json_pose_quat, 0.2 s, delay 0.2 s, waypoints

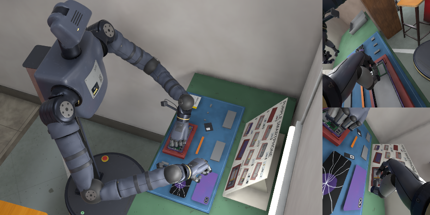R 623 -160 105, 43 5 -90, 32 92 21, 8, tips 17 31 106, 18 63 108, 7 44 74, -9 40 66, -21 39 59. L 460 9 41, 0 0 -100, 10 100 0, 0, tips 18 -41 104, 19 -52 105, 7 -43 70, -10 -40 63, -21 -39 57. Camera 719 -955 1548, -20 60 -78, 96 26 -5
{"right": {"position": [0.623, -0.160, 0.105], "rotation": [0.214, 0.183, 0.957, 0.067], "gripper": 0.008, "thumb": [0.017, 0.031, 0.106], "index": [0.018, 0.063, 0.108], "middle": [0.007, 0.044, 0.074], "ring": [-0.009, 0.040, 0.066], "little": [-0.021, 0.039, 0.059]}, "left": {"position": [0.460, 0.009, 0.041], "rotation": [0.000, -0.048, -0.999, 0.002], "gripper": 0.000, "thumb": [0.018, -0.041, 0.104], "index": [0.019, -0.052, 0.105], "middle": [0.007, -0.043, 0.070], "ring": [-0.010, -0.040, 0.063], "little": [-0.021, -0.039, 0.057]}}

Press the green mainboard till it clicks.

{"right": {"position": [0.622, -0.160, 0.106], "rotation": [0.211, 0.176, 0.959, 0.070], "index": [0.017, 0.063, 0.108], "middle": [0.006, 0.043, 0.074]}, "left": {"position": [0.459, 0.009, 0.043], "rotation": [0.001, -0.046, -0.999, 0.003], "thumb": [0.018, -0.038, 0.106], "index": [0.019, -0.057, 0.108], "middle": [0.006, -0.043, 0.074], "ring": [-0.010, -0.040, 0.066], "little": [-0.021, -0.039, 0.059]}}
